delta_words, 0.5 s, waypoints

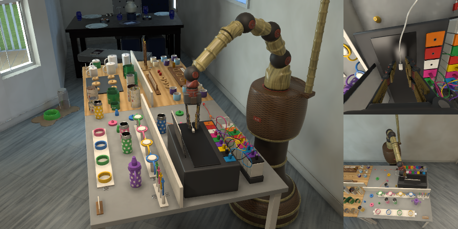R 101 903 1595, 2 98 -20, 100 0 9, 28. Base. Camera 1102, -1 47 89, 100 1 0

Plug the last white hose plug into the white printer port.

R down 12 B500500500
